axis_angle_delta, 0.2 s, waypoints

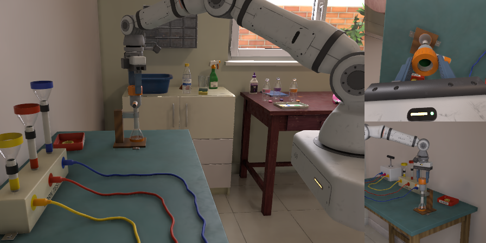R 658 -407 212, 0 0 -100, -54 84 0, 50. Camera 420 706 398, 5 -96 -26, -100 -6 1

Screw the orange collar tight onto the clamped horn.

position: 0.0 0.0 0.0; rotation: 0.00 0.00 -1.00 30.5; gripper: 3.9
